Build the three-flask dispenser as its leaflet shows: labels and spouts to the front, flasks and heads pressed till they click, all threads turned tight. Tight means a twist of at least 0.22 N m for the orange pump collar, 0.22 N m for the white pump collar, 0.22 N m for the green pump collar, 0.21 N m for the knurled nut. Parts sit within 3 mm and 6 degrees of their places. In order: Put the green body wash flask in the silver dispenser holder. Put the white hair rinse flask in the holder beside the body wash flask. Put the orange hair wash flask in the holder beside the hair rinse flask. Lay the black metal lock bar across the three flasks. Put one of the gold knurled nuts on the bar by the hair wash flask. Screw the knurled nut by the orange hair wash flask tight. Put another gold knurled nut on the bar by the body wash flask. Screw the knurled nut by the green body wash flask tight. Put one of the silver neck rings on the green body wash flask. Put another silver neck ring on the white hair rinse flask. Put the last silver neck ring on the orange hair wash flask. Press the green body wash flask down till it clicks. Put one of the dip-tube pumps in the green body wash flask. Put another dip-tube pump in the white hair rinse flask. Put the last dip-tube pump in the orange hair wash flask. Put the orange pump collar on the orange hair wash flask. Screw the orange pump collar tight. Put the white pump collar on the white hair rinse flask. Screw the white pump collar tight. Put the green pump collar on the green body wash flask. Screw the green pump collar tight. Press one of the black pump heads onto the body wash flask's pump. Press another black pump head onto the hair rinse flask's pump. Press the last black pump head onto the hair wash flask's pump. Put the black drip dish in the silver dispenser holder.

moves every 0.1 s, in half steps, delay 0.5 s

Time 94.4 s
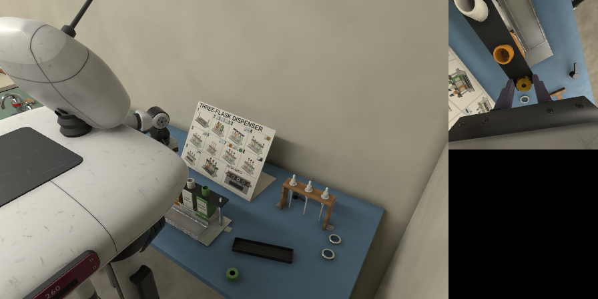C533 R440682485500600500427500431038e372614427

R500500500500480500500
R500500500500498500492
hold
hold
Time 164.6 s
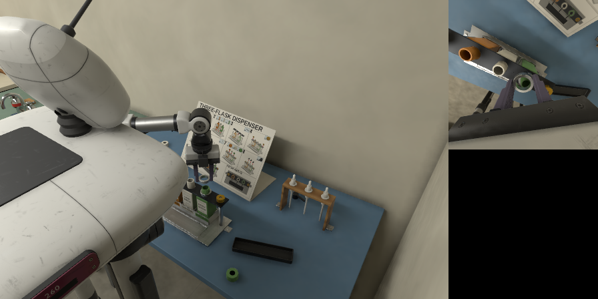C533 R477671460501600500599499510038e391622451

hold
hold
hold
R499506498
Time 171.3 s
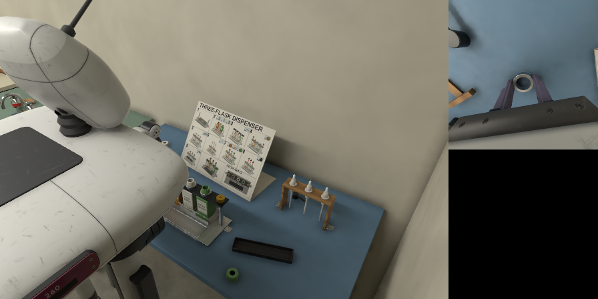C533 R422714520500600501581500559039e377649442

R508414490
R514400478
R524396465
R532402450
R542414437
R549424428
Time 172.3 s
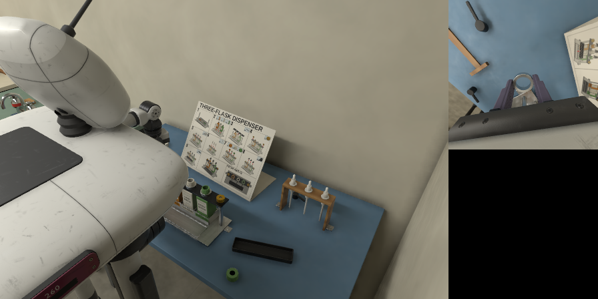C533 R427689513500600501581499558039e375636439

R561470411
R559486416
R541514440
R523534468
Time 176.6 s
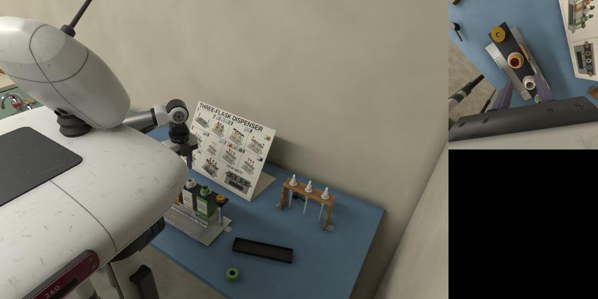C533 R463668468500600500581500559044e377621438

R508508494
hold
hold
R500512500
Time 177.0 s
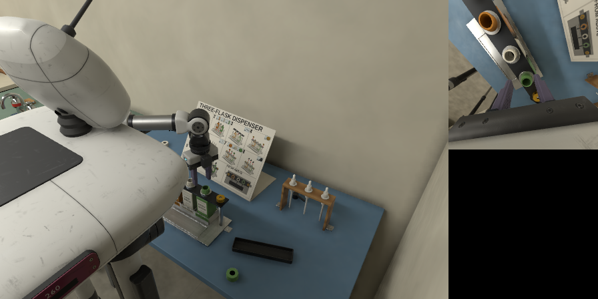C533 R479672456499600500581500559044e389617448

R500524500
R502530499
R502528499
R499518498
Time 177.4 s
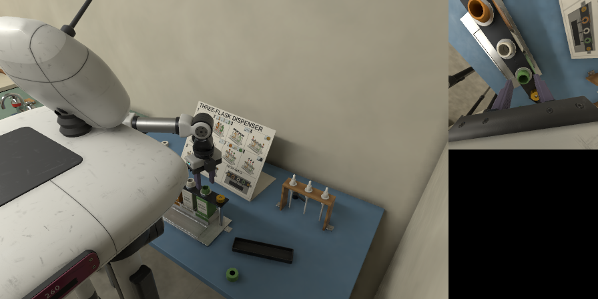C533 R481673455500600500581500559044e392617450

hold
hold
R500500500502502499460
R500500500502502499460
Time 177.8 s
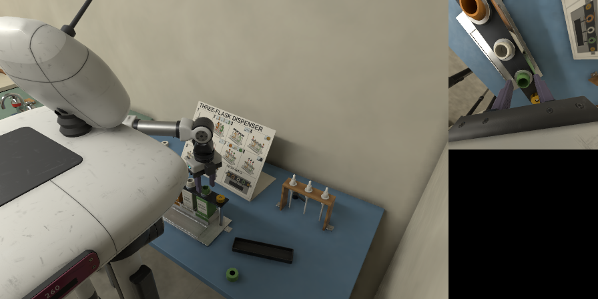C533 R481678455500600500581500559044e392619451

R500500500500500500460
hold
R500500500500500500460
hold
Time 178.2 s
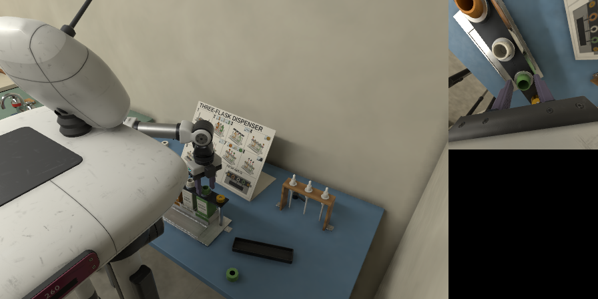C533 R481679455500600500581500559044e391620451

hold
hold
hold
hold
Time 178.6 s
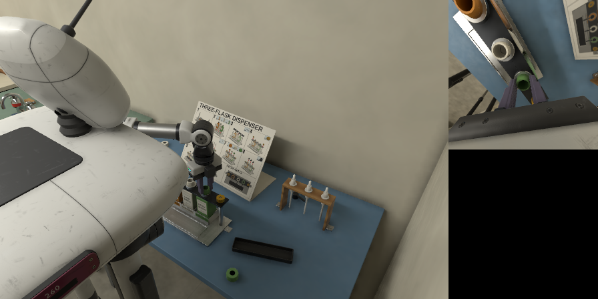C533 R481679455500600500581500559027e391620451

hold
R500498500
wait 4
R500502500
R500508500
R500512500
R500514500
R500518500
R500520500
R500520500
R500520500
hold
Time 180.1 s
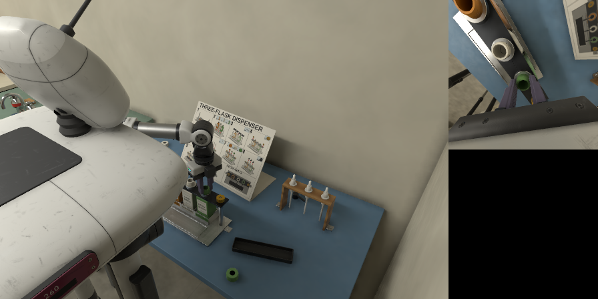C533 R481679455500600500581500559026e391620451

hold
R500516500
R500512500
R500508500
R500504500
R500502500
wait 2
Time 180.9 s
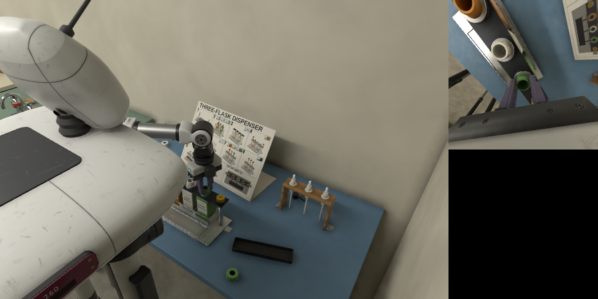C533 R481680455500600501581499559026e391620451

R500502500498500501514
hold
hold
hold
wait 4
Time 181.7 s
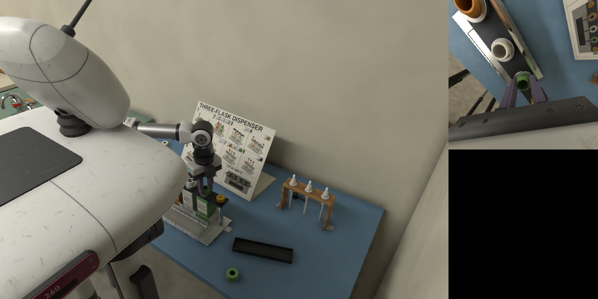C533 R481680455500600500581499559026e391620451

R500476500
R504452500
R530438499
R559444495
R589462493
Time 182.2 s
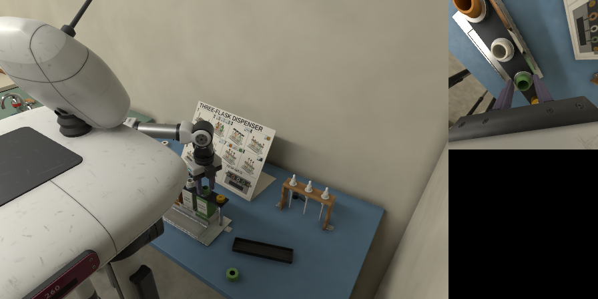C533 R481680455500600500581500559040e391620451

R604482493500500500496
R610494492
R610496492e615512547
R612498491e620524543
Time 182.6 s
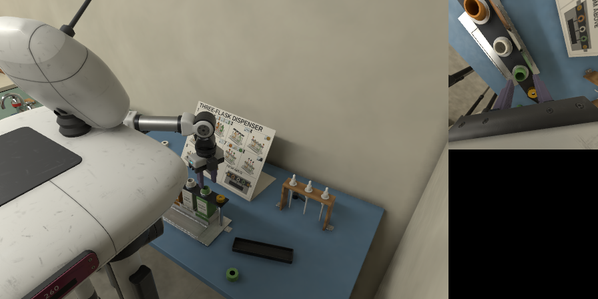C533 R485670454500600500581500559040e393617452

R613500493
R612500491502500499500
R610498492
R610498492
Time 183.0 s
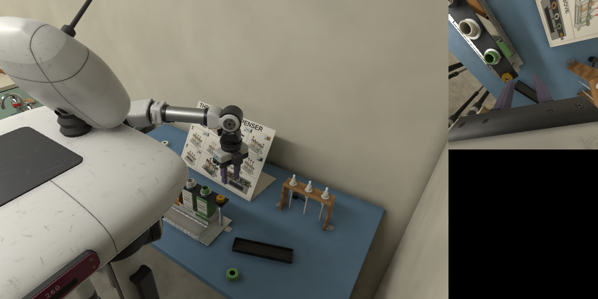C533 R506667453500600500581500559040e414610460

R611498494
R613498493
R613498493
R613498493
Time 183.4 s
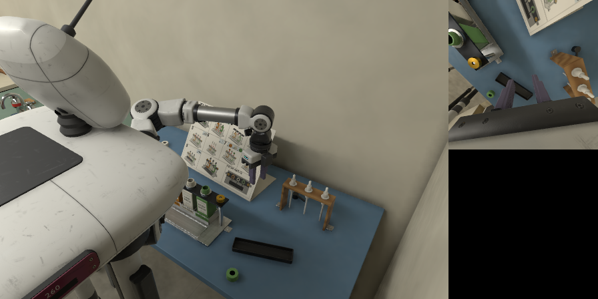C533 R529666451500600500581501559036e438613467

R611498494
R610502492502500499500
R607504494
R583514495
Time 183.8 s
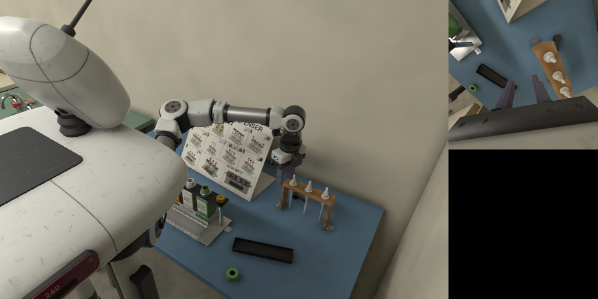C533 R549666450499600499581501559036e461613466

R555520500
R527516501
hold
R501502502
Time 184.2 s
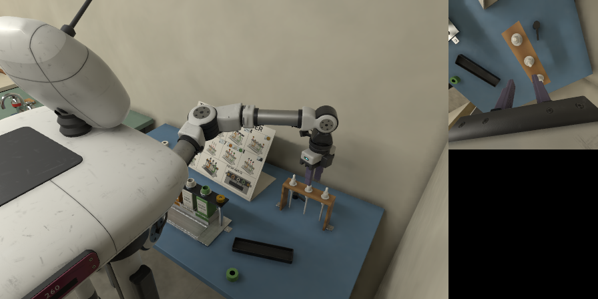C533 R574666448499600500581501559036e483615459

hold
R500504500
R501514497
R500528496499500498500
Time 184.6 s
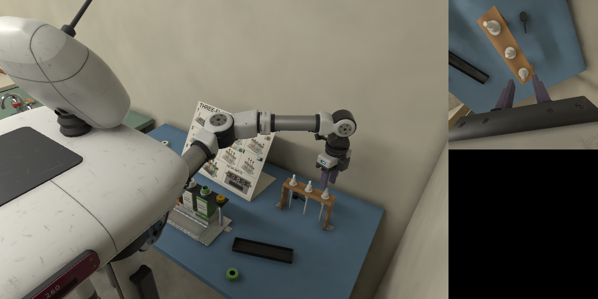C533 R584668448499600500581501559036e495618453

R501538497
R500542500
R500540500
R498534501
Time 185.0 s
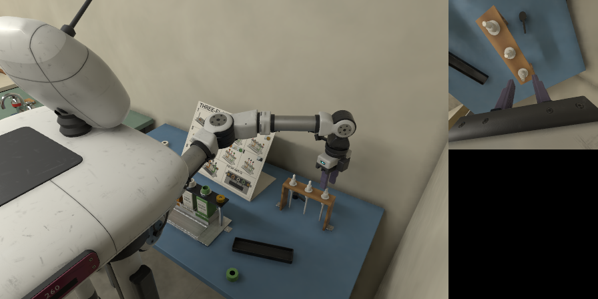C533 R584669448500600500581500559036e495618453

R500520500
hold
hold
hold
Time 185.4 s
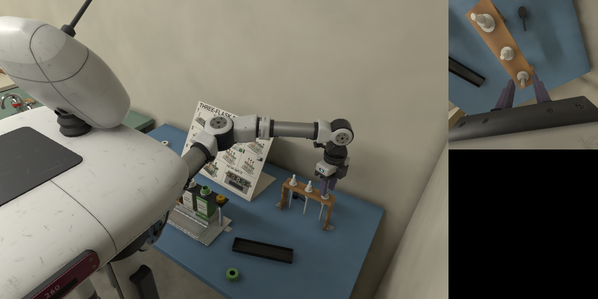C533 R585677448500600500581500559036e495621454

R500500500500500500464
hold
hold
hold
hold
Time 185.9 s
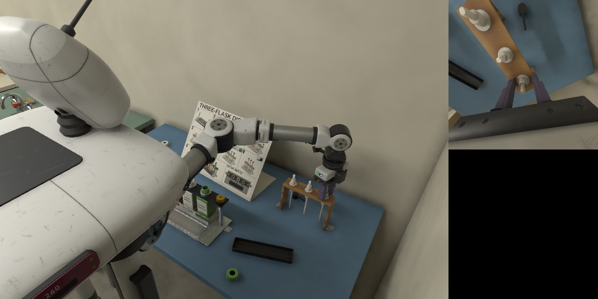C533 R585680448501600500581500559036e495624455

hold
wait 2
R500476500
R500446500
R500414500
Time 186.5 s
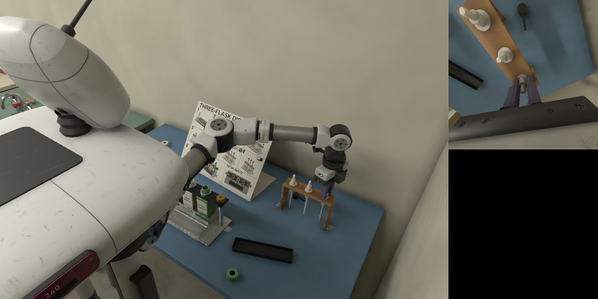C533 R585680448501600500581500559015e495624455

R500396500
R500386500
R498388501
R478400501
R451418504
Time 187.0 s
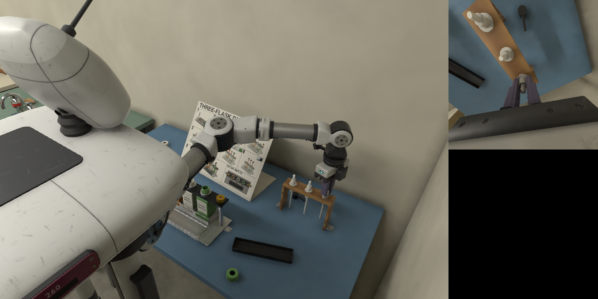C533 R585675448501600500581500559014e495621454

R421446509
R399472510
R388492509
R384498510
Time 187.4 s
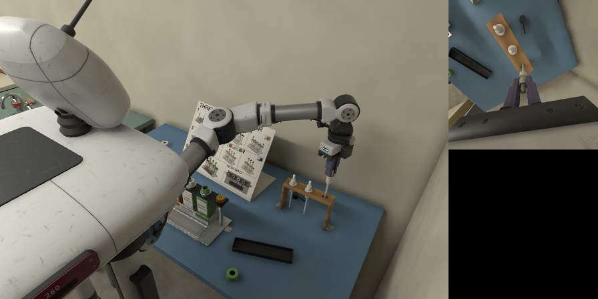C533 R584653448501600500581500559014e496612450

R384498510
R384498510
R385498508
R385500508
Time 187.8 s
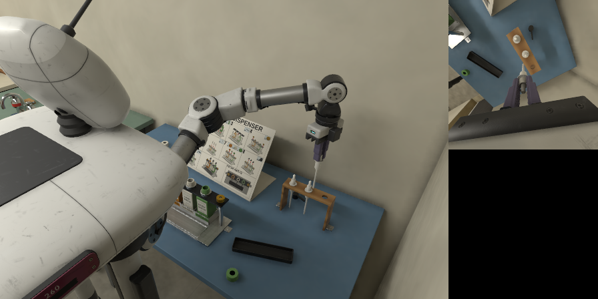C533 R570641449501600500581499559014e483604454

R386500510
R384498510
R384498510
R384498510
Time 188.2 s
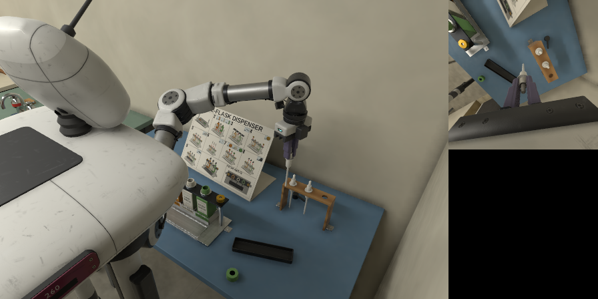C533 R547640450501600501581499559014e459602461

R386498510
R386498510
R386500510
R390504508e394516455
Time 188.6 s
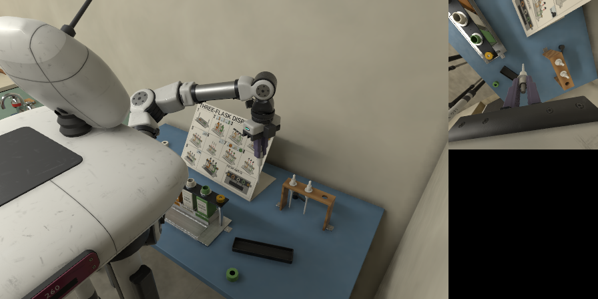C533 R527640452501600501581499559014e437604463

R413514506e411498448
R441522505e438498460
R470518502
R490508502498500501500
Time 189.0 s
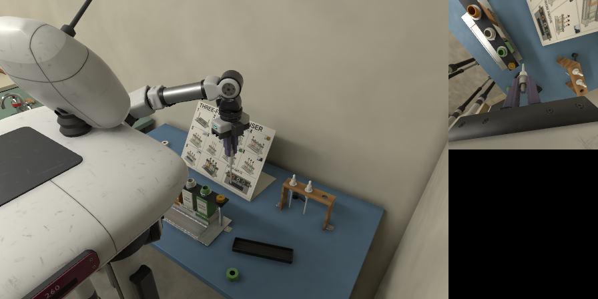C533 R500639453501600501581499559014e414608460

hold
hold
R501518497
R502536495
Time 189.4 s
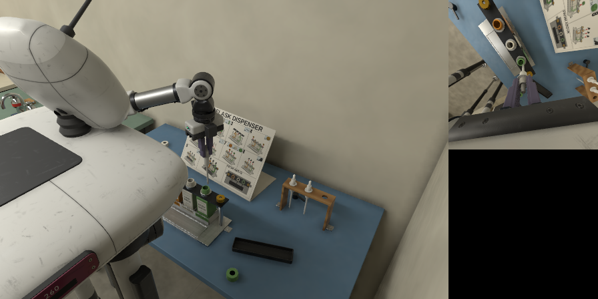C533 R482642454501600501581499559014e396610451

R503552497
R502558499
R500562500
R500560500
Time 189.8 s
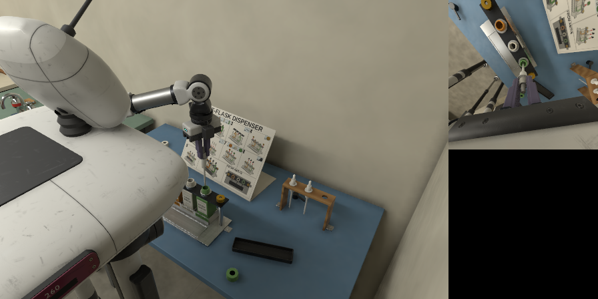C533 R481643455500600500581500559014e395611450

R500552500
R499544498
R499526498
hold
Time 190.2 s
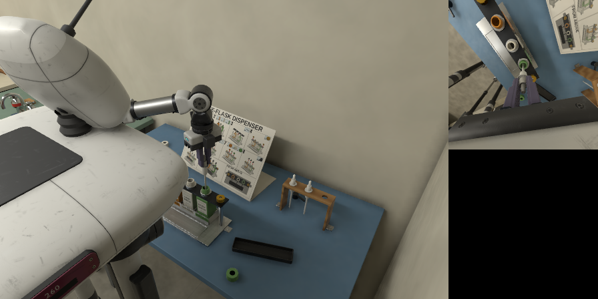C533 R481651454500600500581500559014e394615451

hold
hold
R501508502499500498500
R501518502
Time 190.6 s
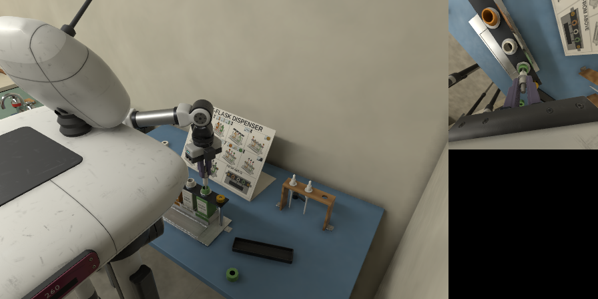C533 R481662454500600500581500559014e393620452

R499526503
R500526500
R500526500
R500524500
R500524500
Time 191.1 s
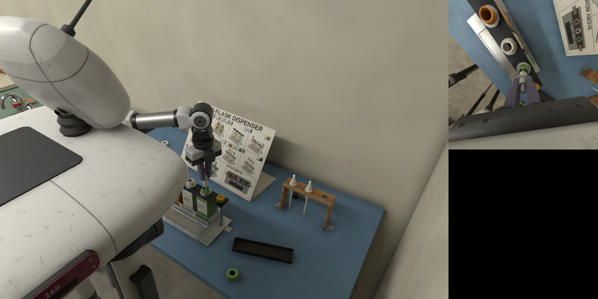C533 R481665454501600500581500559014e392621453

R500522500
R500514500
hold
hold
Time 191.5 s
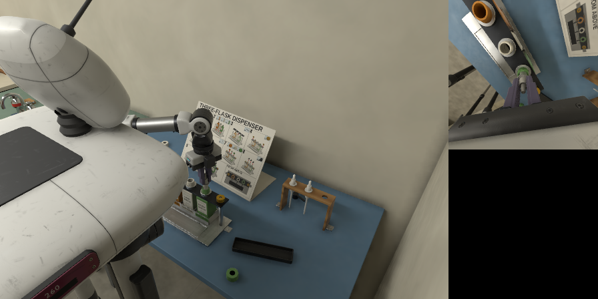C533 R481670454501600499581499559014e392624453

R500500500500500500518
hold
hold
hold
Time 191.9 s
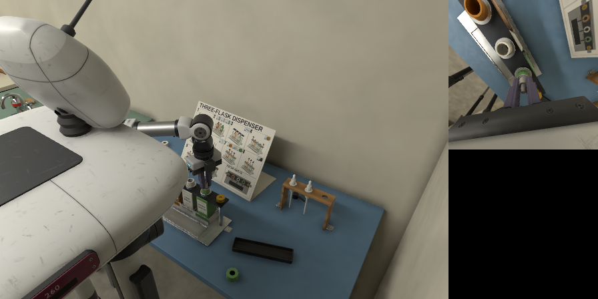C533 R481674454501600499581499559014e392626453

hold
hold
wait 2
R500478500
R502450499
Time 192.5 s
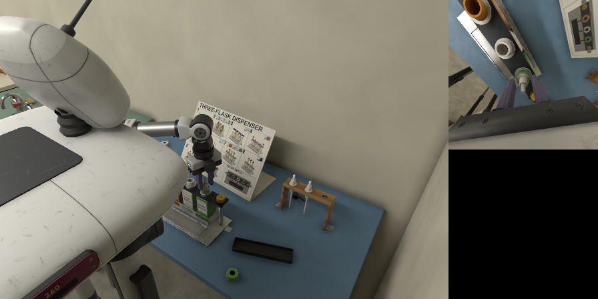C533 R481674454501600499581499559032e392626453

R511422500
R522410501
R549414502
R573430502500500500504
R595456501
R604480502
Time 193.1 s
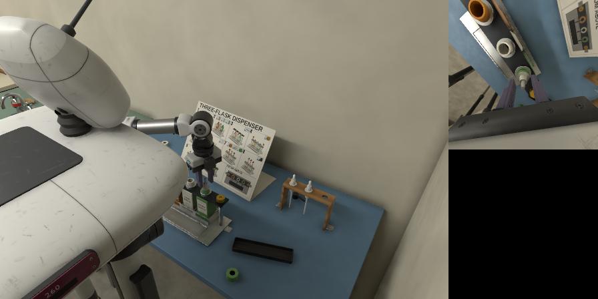C533 R482670454501600499581499559032e392624453

R608498502e604470528
R608508502
R608516502502500499500
R607522500
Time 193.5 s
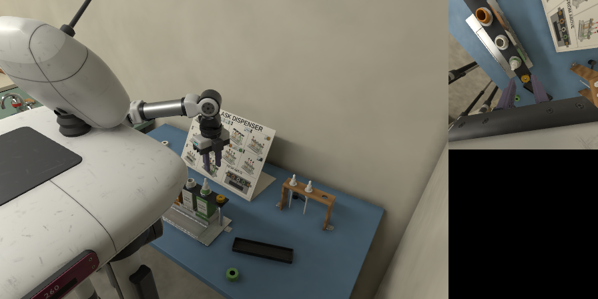C533 R490653455501600500581499559032e402614456

R608526502
R606528503500500500500
R606528503
R606526501502500499500
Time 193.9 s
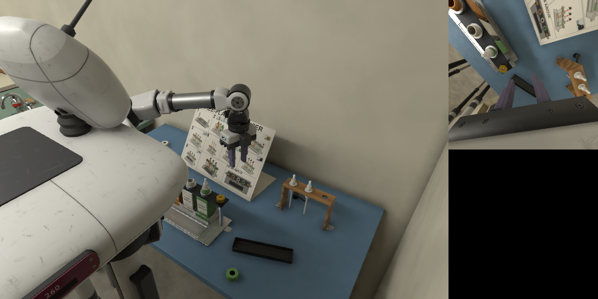C533 R512651455501600499581500559036e423607462

R608526502
R608528502502500499500
R606530503
R599532501
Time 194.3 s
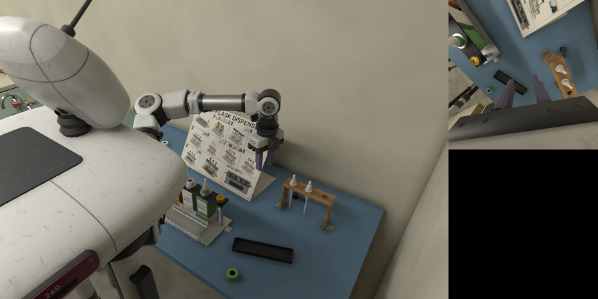C533 R534655456500600499581500559036e445608465

R575536501
R549536502
R523524503
hold
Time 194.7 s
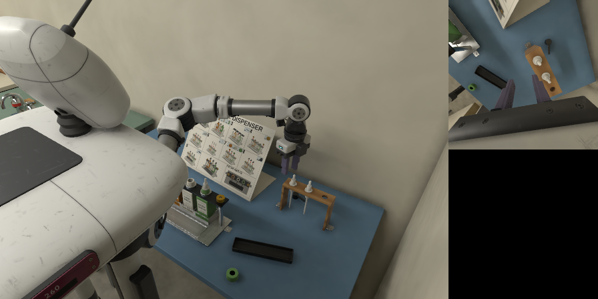C533 R556660456500600500581500559036e467611463

hold
hold
R500514500
R500530500
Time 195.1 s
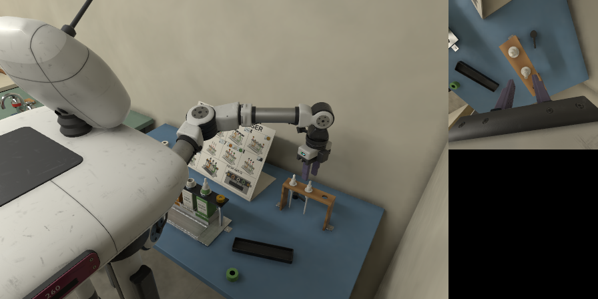C533 R572667456500600500581500559036e482616460

R500542500
R500544500
R500542500
R500534500
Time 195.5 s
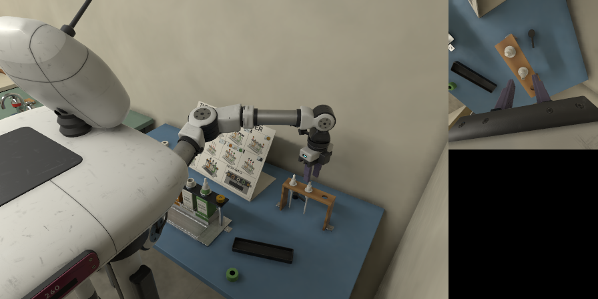C533 R572668456500600500581500559036e483616459

R500520500
hold
hold
hold
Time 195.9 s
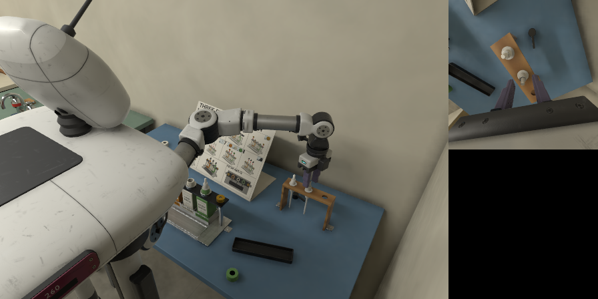C533 R573674456500600500581500559036e483620460

R500500500500500500464
hold
hold
hold
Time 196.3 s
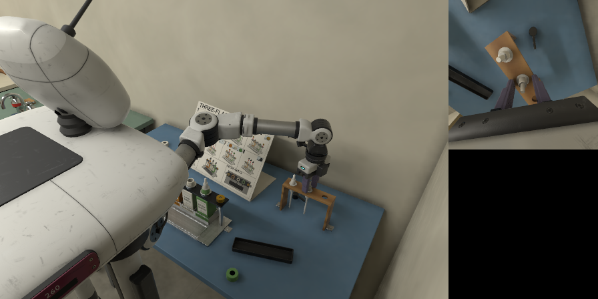C533 R573680456500600500581500559036e483622461

hold
hold
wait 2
R500474500
R500446500
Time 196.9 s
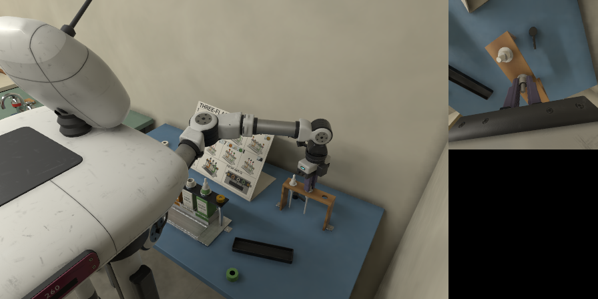C533 R573680456500600500581500559015e483622461

R500412500
R500394500
R500384500
R496388500
R477400502
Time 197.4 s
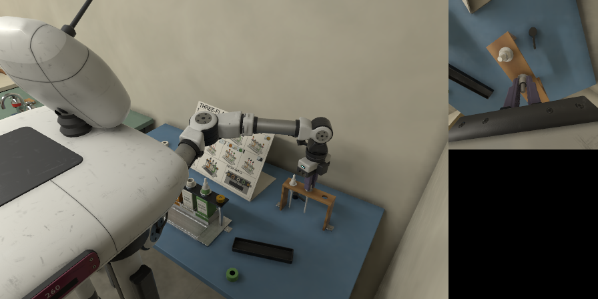C533 R573677456500600500581500559014e483621461

R452418506
R421446509
R397472511
R386490510
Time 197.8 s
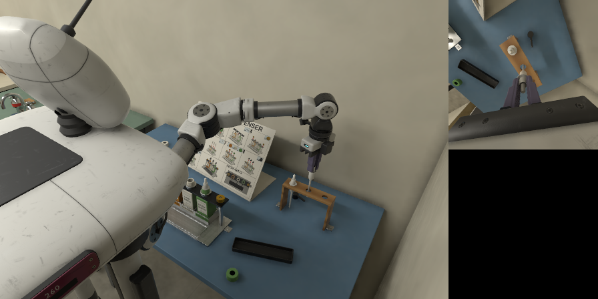C533 R572656456500600500581500559014e483612458

R384498510
R384500510
R382500511
R382498511
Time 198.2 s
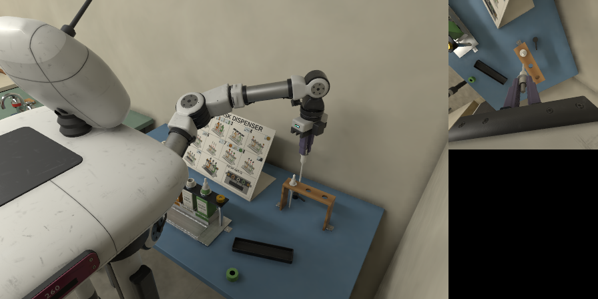C533 R563641457500600500581499559014e476604457

R382498511
R384498510
R384498510
R384498510e393512476
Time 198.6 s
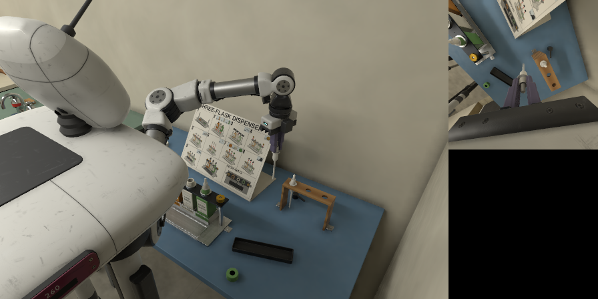C533 R537640459501600501581499559014e452602462

R382500511
R382500511
R384498510
R384500510e401514446
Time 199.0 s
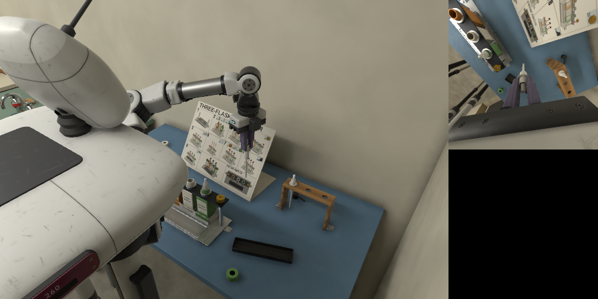C533 R516639461501600501581499559014e429603462

R389504511e404502433
R411514507e424508444
R441520505498500501500
R471518504
